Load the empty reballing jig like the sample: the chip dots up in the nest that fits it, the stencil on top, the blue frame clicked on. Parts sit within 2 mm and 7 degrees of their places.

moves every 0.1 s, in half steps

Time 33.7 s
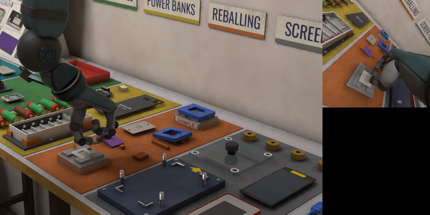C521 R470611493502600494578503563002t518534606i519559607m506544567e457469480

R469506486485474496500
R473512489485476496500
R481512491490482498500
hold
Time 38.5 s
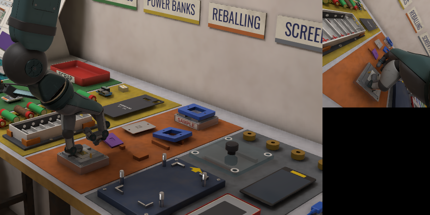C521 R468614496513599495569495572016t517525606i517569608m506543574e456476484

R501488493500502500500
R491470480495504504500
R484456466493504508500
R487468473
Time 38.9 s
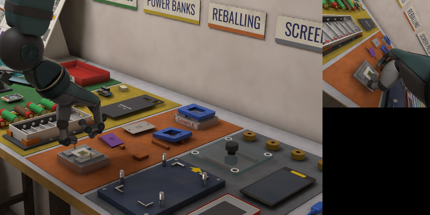C521 R465607491510599491571499571016t517525606i517569608m506543574e455469481

hold
hold
hold
R511498519497490495500t499494500i499506500
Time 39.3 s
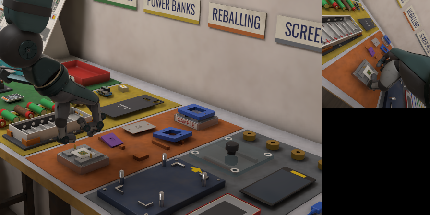C521 R465607491510599491570500571016t517525606i517569608m506543574e455467481

R523496540495478489500t498486507i498516510
R528498555493472485500t498483514i498520517
R530502559492470484500t499481516
R530504559492470482500t502488510i501507506
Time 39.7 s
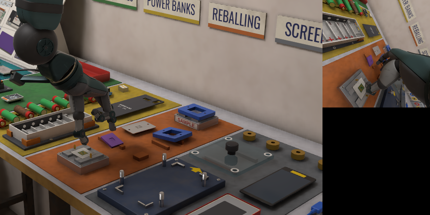C521 R472607503524596488553497585048t516504622i515590624m506543574e452468485

R531504561492470482500t500495504i500503502
R531504561493472481500t500498501
R528506560493472481500i500501500
R528508560493474479500t499499500
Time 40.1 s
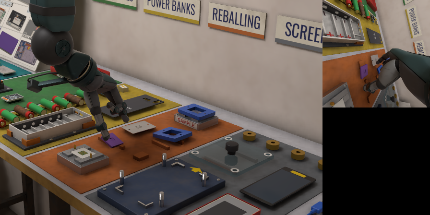C521 R480608516540591489533496594053t516501624i515593626m506543574e450471489

R531508561493474479500
R530508559493476479500
R529510557493476481500
R526512552492480484500
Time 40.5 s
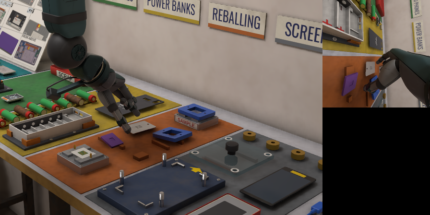C521 R488610529555583493515499599053t515501624i515593625m506543574e448476493

R519512542495484485500
R509506524498490490500
R502502508
hold
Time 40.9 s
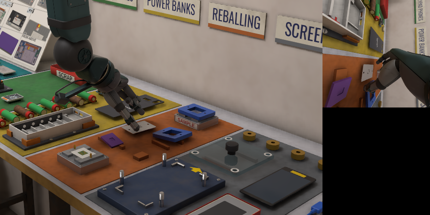C521 R490611533560580495509500600053t515501624i515593625m506543574e447480495

hold
R500508500
R499518498
R499518498
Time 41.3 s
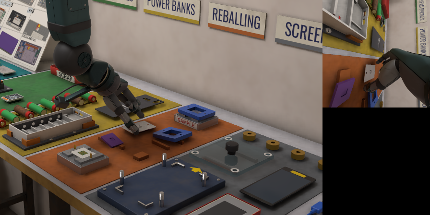C521 R490613533560580494509500600053t515501624i515593625m506543574e448482495

R500514500
R500508500
hold
hold
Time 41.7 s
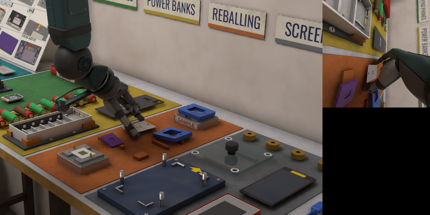C521 R490615533560580495509500600053t515501624i515593625m506543574e448484495

R506500499503516521500t500503500i500496498
R511502499507532539500t500505496i500495496
R510500502511538541500t500505496i500494494
R507502501511540539500t501505497i500498499
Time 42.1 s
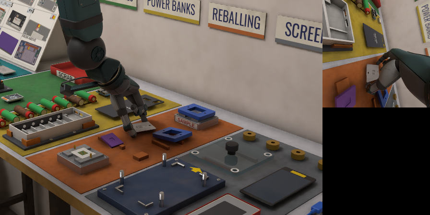C521 R491616533535593488532500595044t515506621i515586620m506543574e449481494

R506500499513542533500t501505502i500496501m500500498
R505500497516542530500t501507499i500494498m500500497
R504500498518544529500m500500497
R504500498519544526500i500497498m500500497
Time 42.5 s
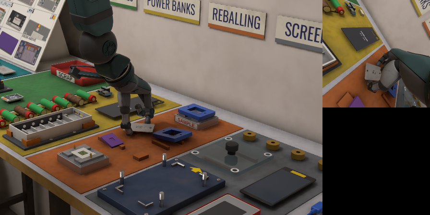C521 R491616533509599493561500579034t514513620i515580619m506543571e450480492

R504500498520544524500m500500497
R503500496523544520500m500500497
R502500495525544519500m500500497
R502500495525544517500m500500497
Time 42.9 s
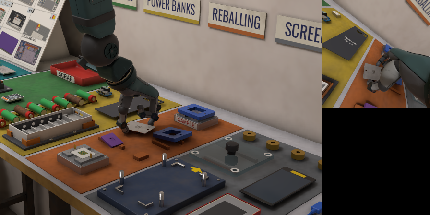C521 R491616533493599510584500554034t515513620i515580619m506544567e451480491

R502500495529542515500m500500497
R502500495531542514500m500501498
R500502496533540513500
R499504494533536509500
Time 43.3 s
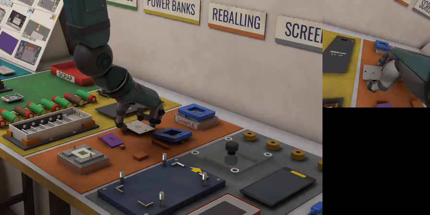C521 R490616533490593536597500525034t515513620i515580619m506544565e453482490

R500502496522522505500
hold
hold
R502500499500500500500t501495499i500506500m500499509
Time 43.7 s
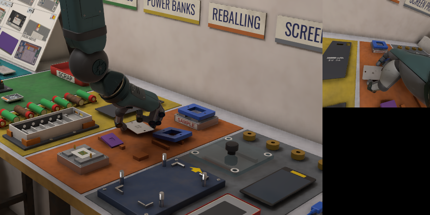C521 R491616533492590543598500519034t515513620i515580619m506544565e453484490

R501498497t501491500i500508502
R499492498t500493501
R500484500499498498500t498498501m500500503
R501484502491490495500t499500501
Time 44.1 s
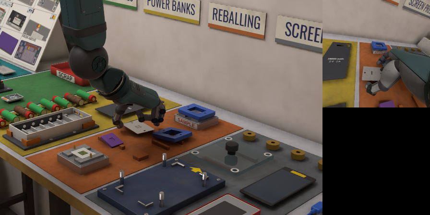C521 R491614533492591542598499520045t514506620i515588621m506543574e453482489

R501486502485482492500
R499492503482476489500t501500500
R499494503480474490500
R502496504480476490500
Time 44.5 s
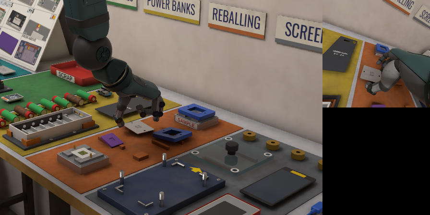C521 R491612533493596527592496538045t515506620i515588621m506543574e452479489

R501498502482476489500
R499498503482474489500
R499498503482474489500
R499498503482474491500
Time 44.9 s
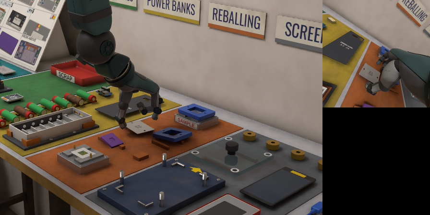C521 R491612532498599512583495556045t515506620i515588621m506543574e451478490

R499498503482474491500
R499500503482474491500
R499500503482474491500
R498500501484474490500
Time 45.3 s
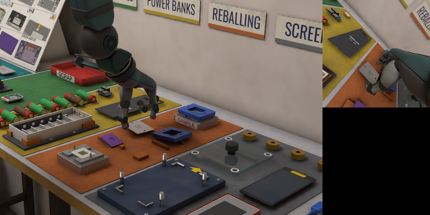C521 R491612533505600499570498572045t515506620i515588621m506543574e451477491

R498500501484474490500
R498500501490484493500
hold
hold
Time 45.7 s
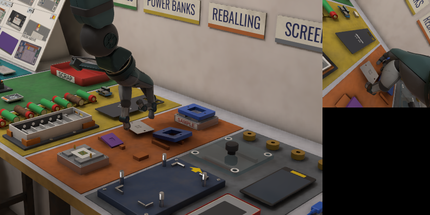C521 R491612533509599493562500578045t515506620i515588621m506543574e450476491

R499502498505510506500t500502498i500495494
R499504498510522513500t500506492i500495493
R502506499513526514500t500505492i500496493
R502510499515526513500t500504493i500497494
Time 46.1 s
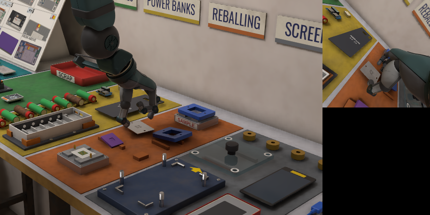C521 R491613533500600500574500568036t515512613i515582613m506543574e451477491

R499518498514524511500t500501500i500498499m500500499
R499522498511520510500t500504500i500495499m500500497
R500520500507512506500t500501500i500499500m500501500
R500516500t500503499i500498499m500500499
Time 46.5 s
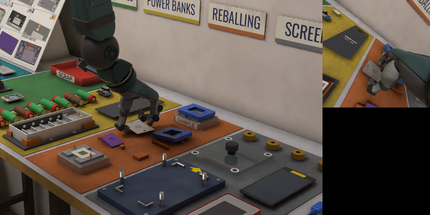C521 R490618533495600508582500558032t515514612i515578612m506544573e452481491

Rt500503499i500498499m500500497
hold
Rm500500497
Rt500501499i500499499m500500497
Rm500500497
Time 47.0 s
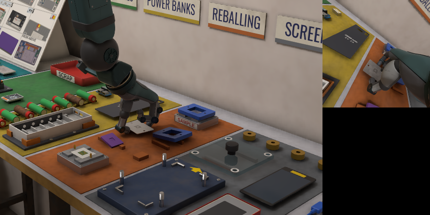C521 R490618533495600507582500558028t515517611i516576611m506544569e452482491

Rm500500497
R500500500500498500500m500500497
R500500500494490496500m500501498
R501500502489480492500
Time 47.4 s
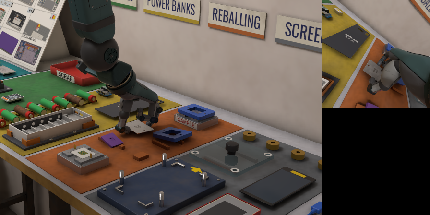C521 R490618533496600505580500561028t515517610i516576610m506544565e452482491

R499498503486474489500
R498498501485474487500
R498500501487474486500
R498500501490478487500
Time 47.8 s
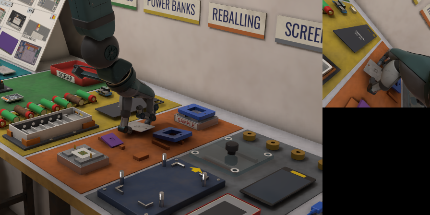C521 R491618533506600495566500575029t515517610i516576610m506544565e451482492

R500494500494486492500
R500486500
R499474498
R500466500
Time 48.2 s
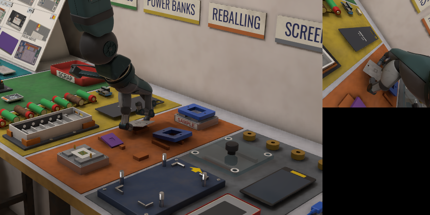C521 R491615533510599493561500579029t515517610i516576610m506544565e450479492

R500478500
R500492500
hold
hold
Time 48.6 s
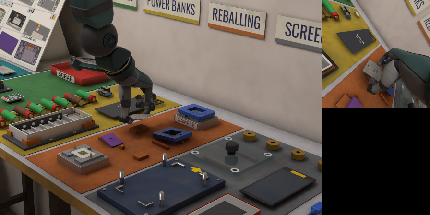C521 R491612533510599493561500579029t515517610i516576610m506544565e450476491

R500518500
R500534500
R500528500
R500516500
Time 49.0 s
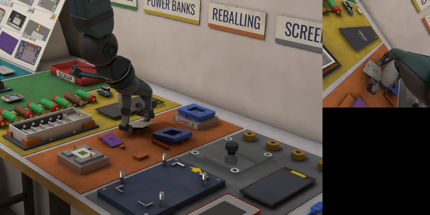C521 R491617533509599493561500579029t515517610i516576610m506544565e450481492

hold
hold
hold
hold
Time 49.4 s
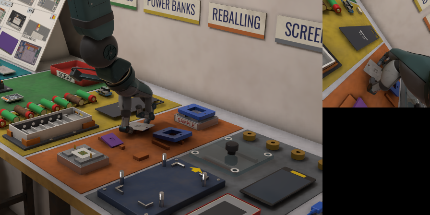C521 R491618533509599493561500579029t515517610i516576610m506544565e451482492

hold
Rt500500501i500500501
hold
hold
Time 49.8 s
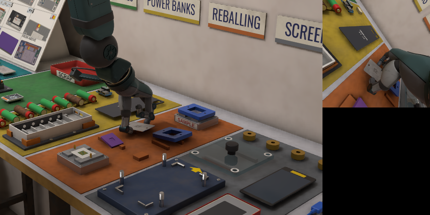C521 R491618533509599493561500579029t515516611i516576611m506544565e451482492

Rt501501495i500499496m500499509
hold
Rt500497500i500504500
Rt499499502i499501502m500500501
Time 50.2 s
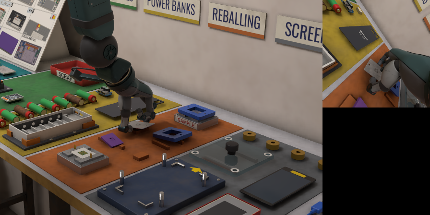C521 R491618533509599493561500579029t516516608i516577608m506543573e451482492

Rt500505498i501495498m500500497
R500496500
R500490500t500500498i500500499m500500502
R499478498t500500499i500499500
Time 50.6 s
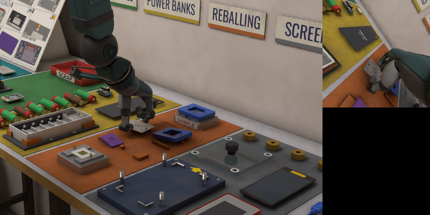C521 R491617533509599493561500579025t516519606i516574607m506543571e450481492

R500466500t500502500i500497500m500500501
R500474500t501504499i501496499m500500497
Rt501502500i501497500m500500501
Rt501503500i501496500
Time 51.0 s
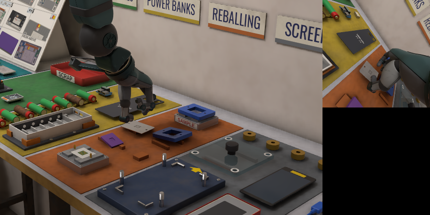C521 R491612533510599493561500579021t516521606i517571607m506543572e450477491

Ri500496501
Rt500504500i500496500
Ri500495500
Rt500503500i500495500
